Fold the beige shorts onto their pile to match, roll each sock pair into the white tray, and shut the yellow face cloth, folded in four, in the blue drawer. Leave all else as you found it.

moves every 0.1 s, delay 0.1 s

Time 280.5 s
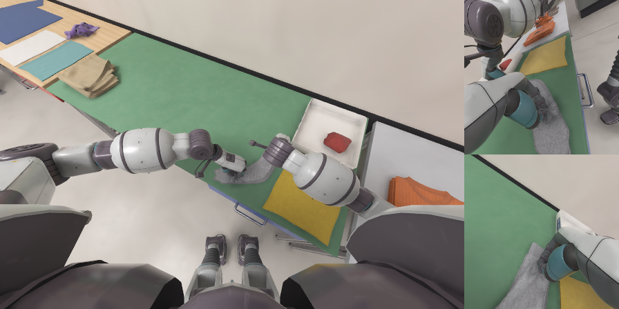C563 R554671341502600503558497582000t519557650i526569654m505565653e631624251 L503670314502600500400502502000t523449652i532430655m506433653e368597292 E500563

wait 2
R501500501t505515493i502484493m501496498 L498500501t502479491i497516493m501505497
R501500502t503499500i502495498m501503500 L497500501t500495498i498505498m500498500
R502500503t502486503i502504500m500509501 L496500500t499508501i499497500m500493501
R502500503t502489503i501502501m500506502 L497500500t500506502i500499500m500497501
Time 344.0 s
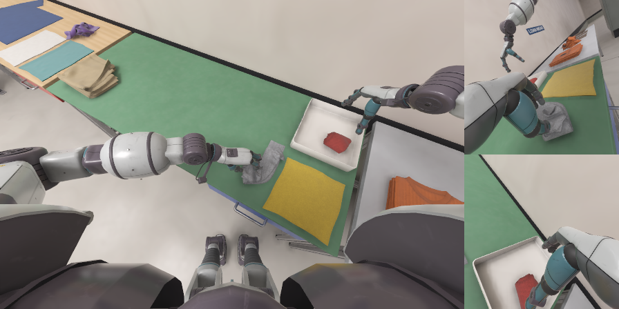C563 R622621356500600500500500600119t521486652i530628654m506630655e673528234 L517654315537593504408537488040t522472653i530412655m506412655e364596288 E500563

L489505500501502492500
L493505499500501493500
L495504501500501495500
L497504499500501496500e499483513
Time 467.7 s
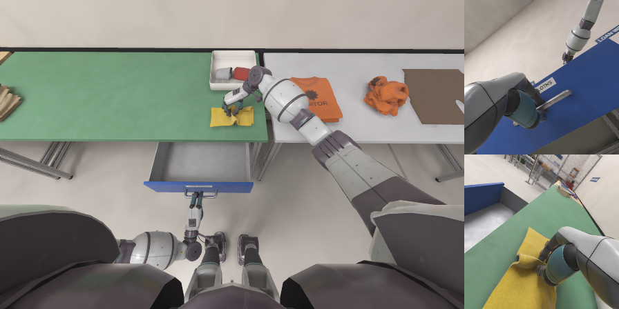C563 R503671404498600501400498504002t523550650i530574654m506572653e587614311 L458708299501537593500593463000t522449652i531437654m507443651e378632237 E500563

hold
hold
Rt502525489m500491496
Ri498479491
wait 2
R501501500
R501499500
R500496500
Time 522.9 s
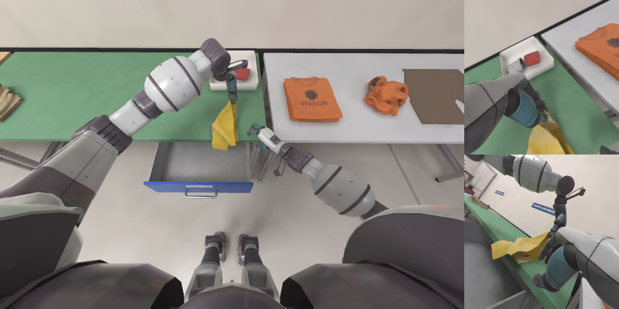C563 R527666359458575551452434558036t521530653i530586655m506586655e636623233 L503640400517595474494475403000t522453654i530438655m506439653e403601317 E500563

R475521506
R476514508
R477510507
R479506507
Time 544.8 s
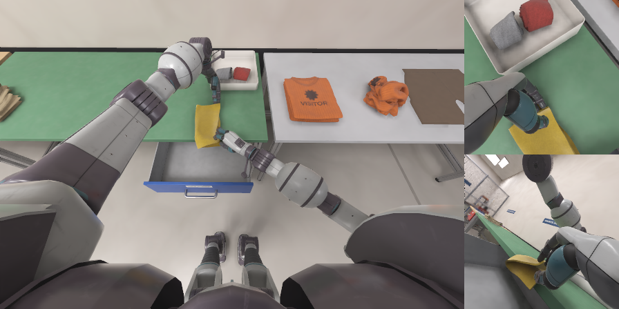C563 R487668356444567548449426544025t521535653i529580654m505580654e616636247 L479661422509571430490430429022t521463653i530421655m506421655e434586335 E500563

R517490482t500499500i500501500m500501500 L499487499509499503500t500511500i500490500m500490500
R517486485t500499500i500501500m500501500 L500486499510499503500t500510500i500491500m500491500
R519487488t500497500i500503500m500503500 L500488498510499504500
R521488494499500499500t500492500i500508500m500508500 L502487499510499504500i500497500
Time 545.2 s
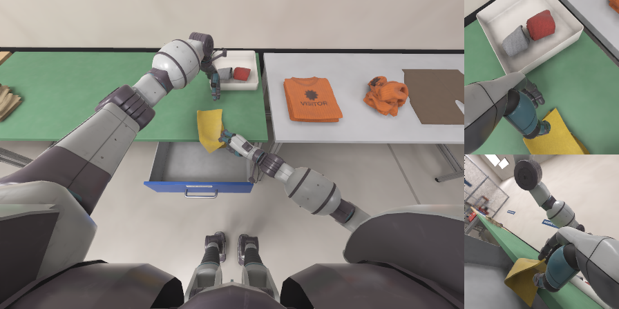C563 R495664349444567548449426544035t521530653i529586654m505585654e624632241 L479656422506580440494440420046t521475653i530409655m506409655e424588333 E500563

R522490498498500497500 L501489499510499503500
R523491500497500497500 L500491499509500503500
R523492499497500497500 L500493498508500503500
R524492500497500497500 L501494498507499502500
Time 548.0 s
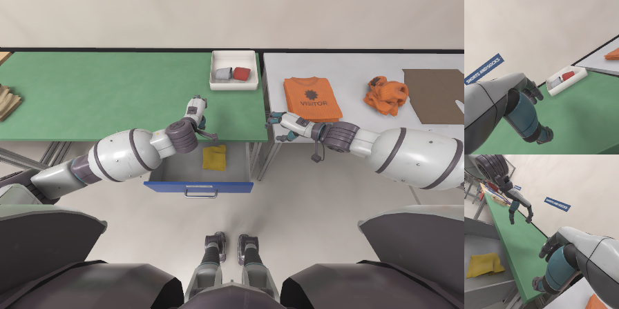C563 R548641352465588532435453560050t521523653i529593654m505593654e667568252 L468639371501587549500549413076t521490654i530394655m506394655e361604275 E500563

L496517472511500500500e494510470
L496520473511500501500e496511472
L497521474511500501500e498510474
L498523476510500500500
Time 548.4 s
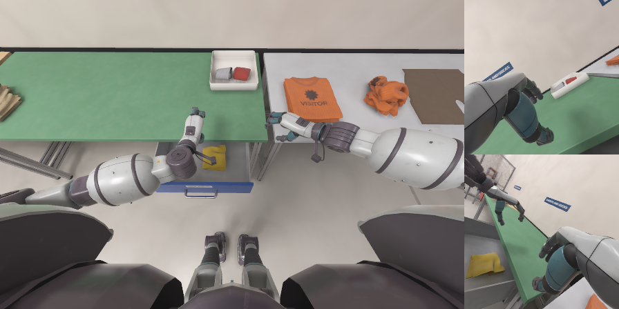C563 R548641351465588532435453560050t521523653i529593654m505593654e667568251 L466644359501578563499563422079t521492653i530392655m506392655e358607262 E500563

L498523478509499500500
L498522480508499500500
L498521482507500500500
L499518483507500500500
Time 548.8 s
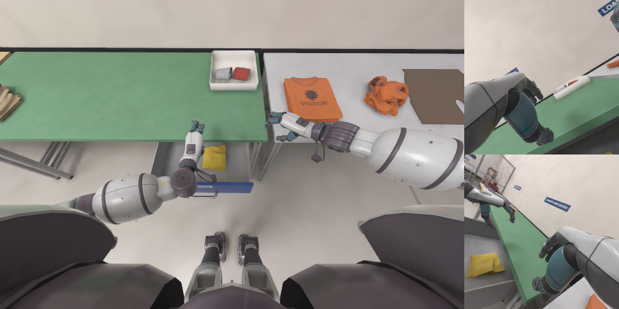C563 R548641352465588532435453560050t521523653i529593654m505593654e667568251 L465652351501569572500572431079t521492653i530392655m506392655e358611253 E500563

L499516485506500500500
L500510491
hold
hold
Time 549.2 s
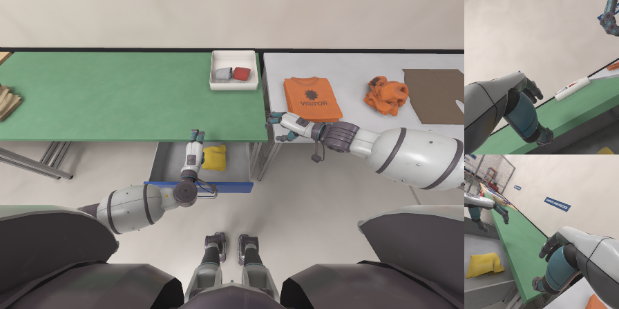C563 R548641352465588532435453560050t521523653i529593654m505593654e667568251 L465657346501564577500577436079t521492653i530392655m506392655e359614247 E500563

hold
hold
L500500496498500500500t500498500i500501500m500502500e498497502
L500500492496500500500t500495500i500504500m500505500
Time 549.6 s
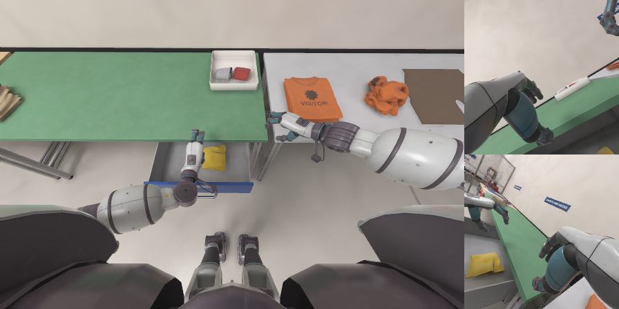C563 R548641352465588532435453560050t521523653i529593654m505593654e667568251 L465657346501565576500576435079t521492653i530392655m506392655e359614247 E500563

L500499490495500500500m500505500
L500500489494500500500t500496500i500505500m500505500
L500500488494500500500t500501500i500501500m500501500
L500500487493500501500t500492500i500505500m500503500
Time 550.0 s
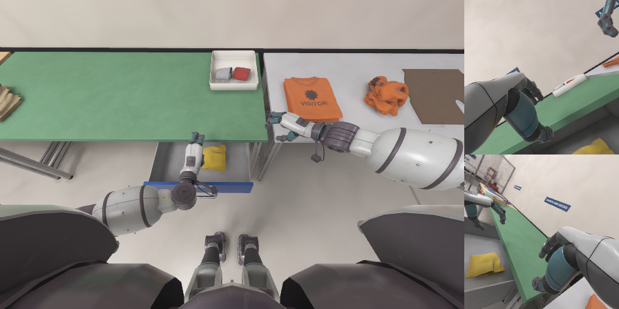C563 R548641352465588532435453560050t521523653i529593654m505593654e667568251 L465657341501570571500571430069t522487654i530397655m506398655e358612247 E500563

L500500486492500501500t500500499i500501500m500501500
L499500486492500500500t500499500i500501500
L500501486491500500500
L500501486491500500500e495494501
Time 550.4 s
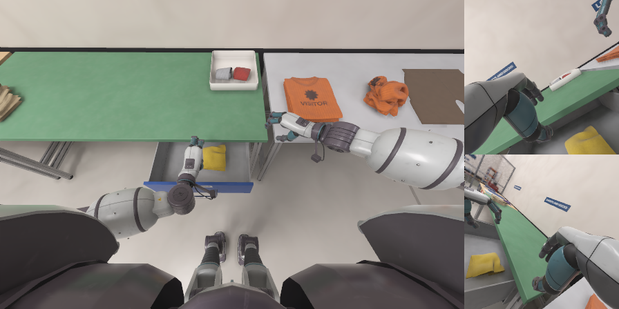C563 R548641352465588532435453560050t521523653i529593654m505593654e667568251 L465658335501578563499563422066t521485653i530399655m506399655e356610245 E500563

L500501485491500500500e495494502
L500502485490500500500
L500502485490500500500
L500502486490500500500t500499500i500502500m500502500
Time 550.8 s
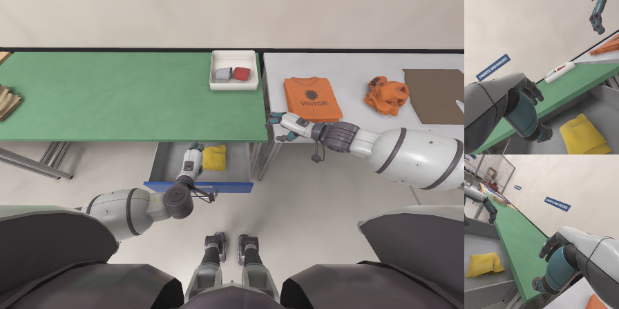C563 R548641351465588532435453560050t521523653i529593654m505593654e667568251 L465659328501585552499552415066t521485654i530399655m506399655e354608245 E500563

L500503485490500500500t500496500i500505500m500505500
L500504485490500500500m500505500
L500506485490500500500t500496500i500505500m500504500
L500508486489500501500t500496500
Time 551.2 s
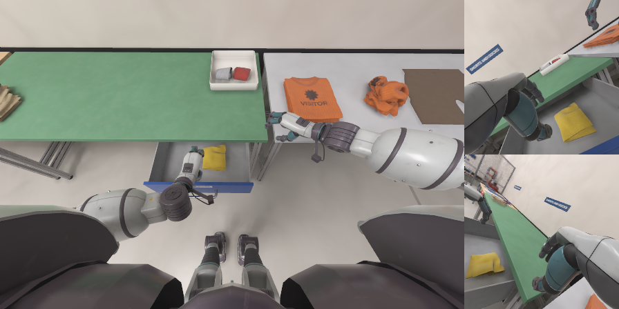C563 R548641351465588532435453560050t521523653i529593654m505593654e667568251 L465661321501592539499539408058t522482654i530403655m506404655e353607245 E500563

L500509486489500501500t500493499i500505499m500503499
L500510487490500500500t499500500i500501500m500501500e499496504
L499512487490500500500t499500500
L499513489490500500500t500501500
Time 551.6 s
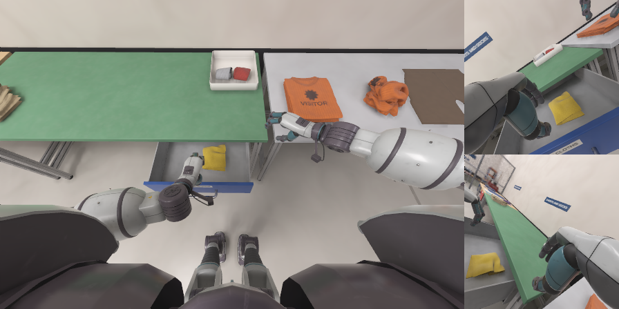C563 R548641352465588532435453560050t521523653i529593654m505593654e667568252 L465665316500597526499526403051t521478653i530407654m506406654e353606246 E500563

L500515490490500500500
L500515492491500500500
L500517493493500500500
L500520495495500500500
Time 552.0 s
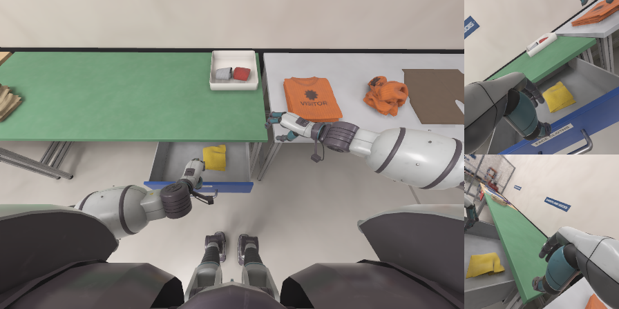C563 R548642352465588532435453560050t521523653i529593654m505593654e667568252 L465672311500599513499513401052t521478653i530406655m506406655e353606247 E500563

L500526496497500500500
L500530497e504507498
L500528496
L500522495
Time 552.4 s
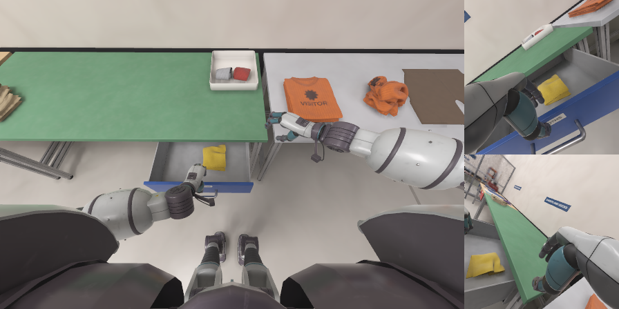C563 R548642352465588531435453560050t521523653i529593654m505593654e667568251 L465683309500600509499509400052t521478653i530406655m506406655e354608246 E500563

L500515493
L500510490
L500505490
L500502491
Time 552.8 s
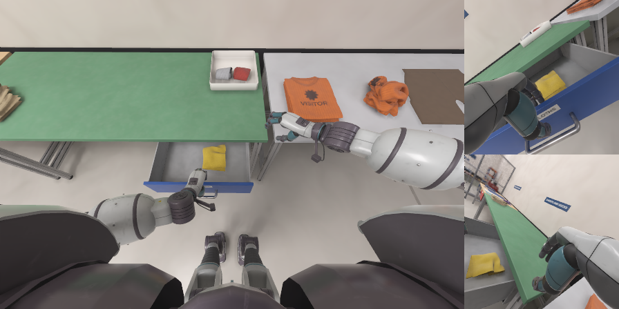C563 R548641352465588532435453560050t521523653i529593654m505593654e667568251 L465689306500600509499509400052t521478653i530406655m506406655e355610243 E500563

L500500492
L500500493
L500500493
L500500492
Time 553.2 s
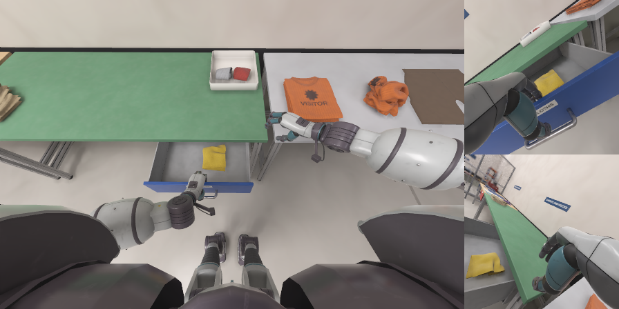C563 R548641352465588532435453560050t521523653i529593654m505593654e667568251 L465689302500600509499509400052t521478653i530406655m506406655e355610241 E500563

L500501491
L500501491m500502499
L500500492m500503499
L500500492i500503499e499498500
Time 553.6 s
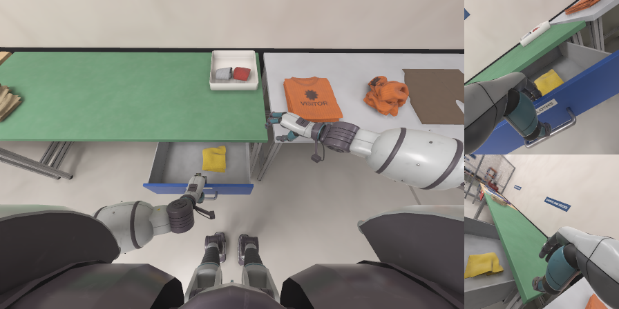C563 R548641352465588532435453560050t521523653i529593654m505593654e667568251 L465689299500600509499509400054t521478653i530404655m506404655e355610239 E500563

L500500492
L500500492i500504499m500504499
L500500494
hold
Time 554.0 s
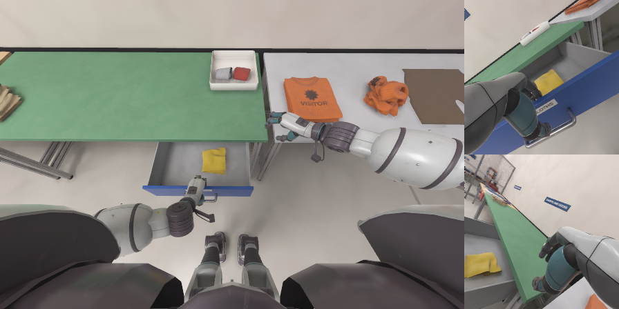C563 R548642352465588532435453560050t521523653i529593654m505593654e667568251 L465689297500600509499509400053t521478653i530405654m506405655e354610239 E500563

Li500503500m500503499
hold
L500500499
L500500496
L500500493i500502500
L500500491
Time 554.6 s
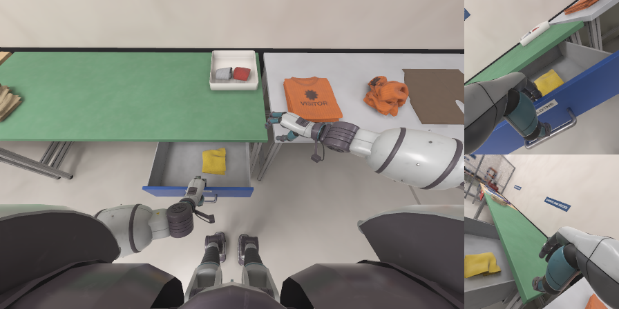C563 R548642352465588532435453560050t521523653i529593654m505593654e667568251 L465689296500600509499509400052t521478653i530406654m506406654e354609238 E500563

L500500491m500503500
L500500492
L500500492
L500500492i500502500m500502500
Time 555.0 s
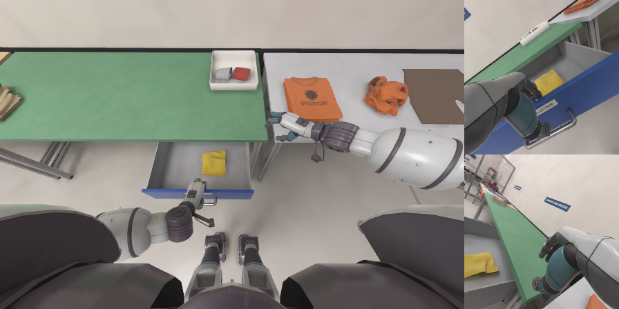C563 R548642352465588532435453560050t521523653i529593654m505593654e667568251 L465689293500600509499509400052t521478653i530406654m506406654e354609237 E500563

L500500491
L500500491
L500500492
hold
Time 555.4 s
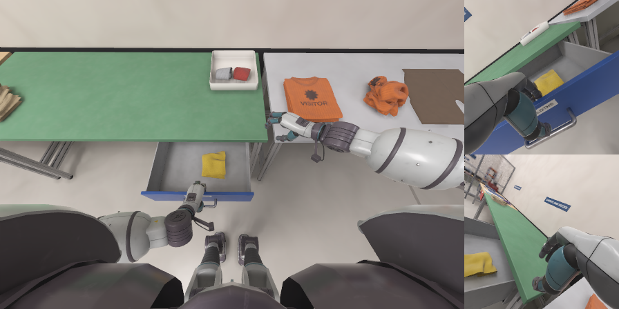C563 R548642352465588532435453560050t521523653i529593654m505593654e667568251 L464689290500600509499509400052t521478653i530406655m506406655e354609235 E500563

hold
hold
L500497503t500501500i499501500m500501499
L500493506t500502500m500500499
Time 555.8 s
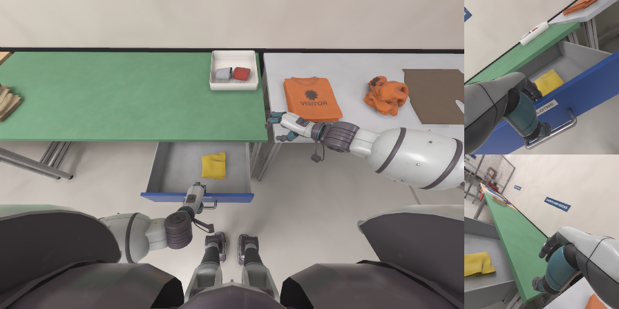C563 R548642352465588532435453560050t521523653i529593654m505593654e667568251 L464689289500600509499509400052t521478653i530406655m506406655e354609234 E500563

L500489508i500499500m500499499
L500488509i501497500m500497500
L501485509e498497509
L501483508
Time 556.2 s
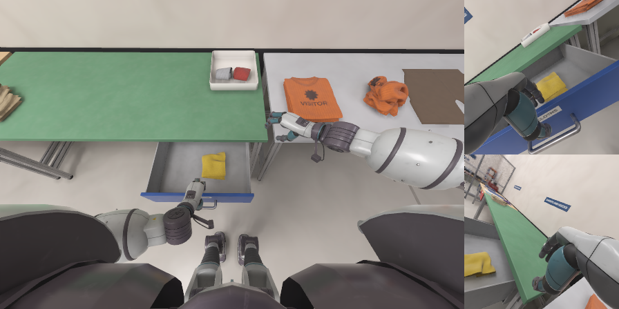C563 R548641352465588532435453560050t521523653i529593654m505593654e667568251 L465684293500600509499509400055t521480653i530405655m506405654e353608236 E500563

L502480507
L502480507t500502500i500499500m500498501
L503484508t500503500i500498500
L504490511m500498500
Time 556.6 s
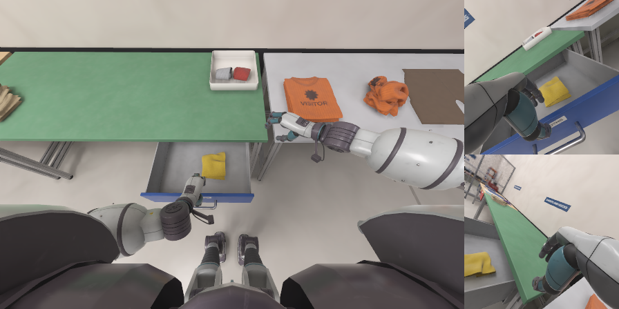C563 R548641352465588532435453560050t521523653i529593654m505593654e667568251 L465676295500600509499509400057t521481653i530404655m506403655e353607239 E500563

L505494515t500501500
L505496519
L506497524e507505517
L507498527e508505519
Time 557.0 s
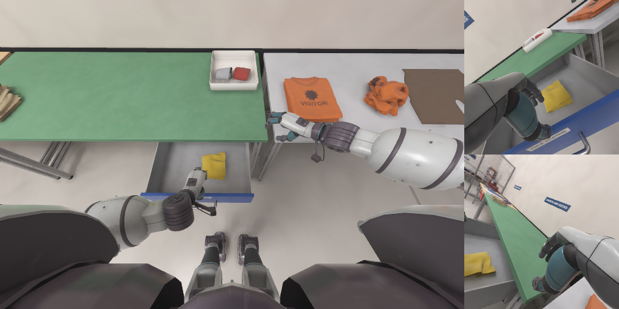C563 R548641352465588532435453560050t521523653i529593654m505593654e667568251 L467674302500600509499509400060t521482653i530402655m506402654e354609242 E500563

L507498528e509506518
L508498528e510507517
L508499526
L508499524t500501500i500499500m500499500
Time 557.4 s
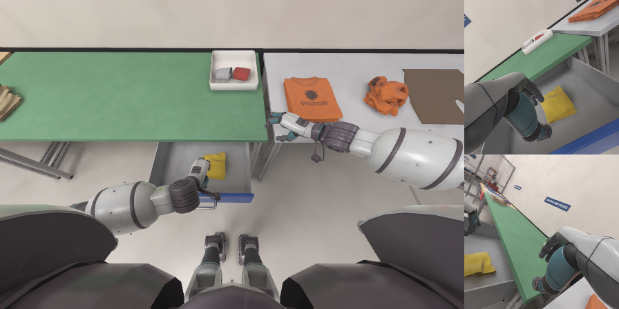C563 R548642352465588532435453560050t521523653i529593654m505593654e667568251 L470673314500600509499509400060t521482653i530402655m506402654e358611250 E500563

L507502520
L507506517501500500500
L507511515
L507516515
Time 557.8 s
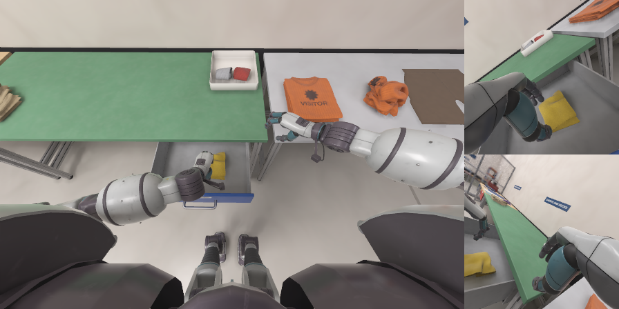C563 R548641352465588532435453560050t521523653i529593654m505593654e667568251 L474675322500600509499509400061t521483653i530401655m506401654e362615255 E500563

L507520513502500500500e509508505
L507523512
L506525509
L505524507501500499500
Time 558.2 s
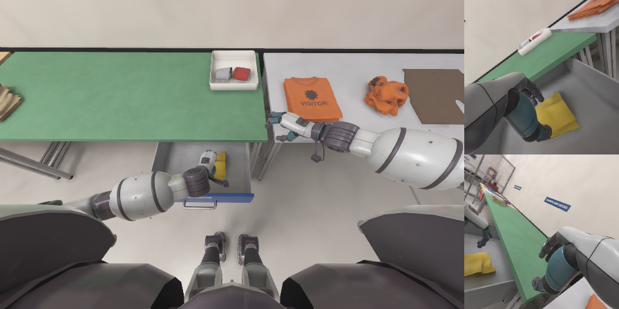C563 R548641352465588532435453560050t521523653i529593654m505593654e667568251 L476684328500599511499511401062t521483653i530401655m506401654e366618257 E500563

L504523505
L503522503501500500500e506506499
L502521502e506505500
L502520502e505505499
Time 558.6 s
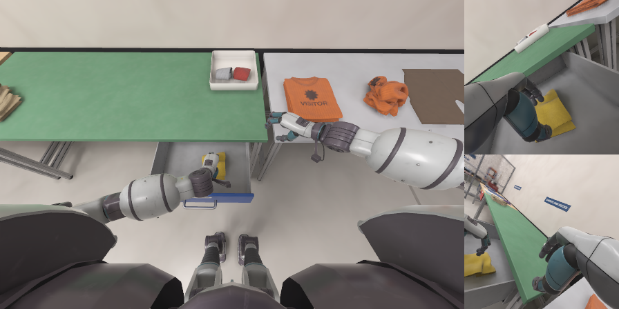C563 R548641352465588532435453560050t521523653i529593654m505593654e667568251 L478693330500599512499512401062t521483653i530401655m506401654e370622257 E500563

L501520501e505506498
L502520501e505506498
L501519501e505505498
L501518501e505504498
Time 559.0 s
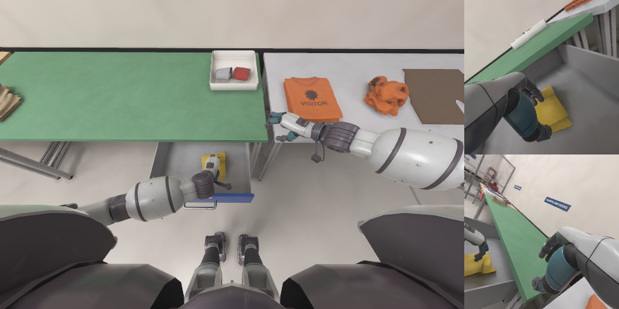C563 R548641351465588532435453560050t521523653i529593654m505593654e667568251 L479701330500599512499512401062t521483653i530401655m506401654e372624256 E500563

L501517500
L501516500
L500515500
L500514500
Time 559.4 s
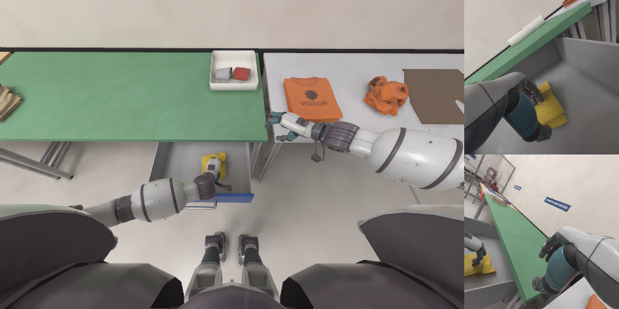C563 R548642352465588532435453560050t521523653i529593654m505593654e667568251 L479709330500599512499512401062t521483653i530401655m506401654e375626255 E500563

L500511500
L500509500
L500507500
L500506500
